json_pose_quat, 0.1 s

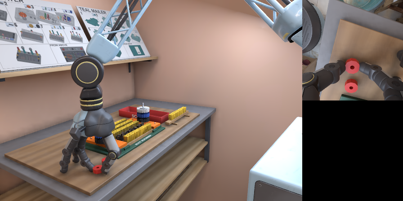R 595 236 35, 0 -1 -100, 91 42 -1, 22, tips 0 -25 176, 30 94 177, 0 21 178, -30 95 176. Camera 67 575 376, 66 -72 -24, -74 -67 -2
{"arm": {"position": [0.595, 0.236, 0.035], "rotation": [0.000, -0.538, -0.843, 0.004], "gripper": 0.022, "thumb": [0.000, -0.025, 0.176], "index": [0.030, 0.094, 0.177], "middle": [0.000, 0.021, 0.178], "ring": [-0.030, 0.095, 0.176]}}

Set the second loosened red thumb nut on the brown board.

{"arm": {"rotation": [-0.001, -0.537, -0.843, 0.003], "gripper": 0.008, "thumb": [0.000, -0.016, 0.174], "index": [0.030, 0.095, 0.176], "middle": [0.000, 0.008, 0.174], "ring": [-0.030, 0.094, 0.176]}}
